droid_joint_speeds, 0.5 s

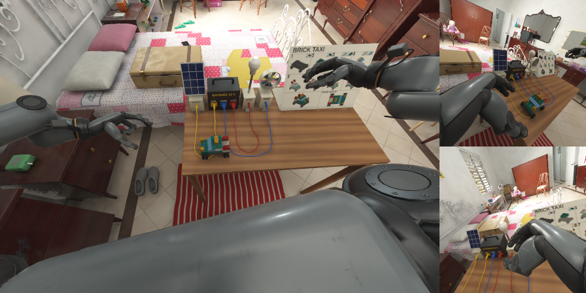R joints 49 133 -87 125 30 28 125, 467 -393 319, 25 77 -59, 95 -32 -1, 24, tips 17 27 123, 25 67 125, 6 67 124, -13 40 67. L joints 51 95 -66 116 158 -38 -18, 462 181 210, -37 -70 -61, -89 46 1, 78, tips 17 0 124, 28 -94 125, 6 -94 125, -13 -40 67. Torso joints 675. Camera 115 -15 633, 49 -11 -86, -22 -97 0

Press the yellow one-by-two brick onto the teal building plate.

done
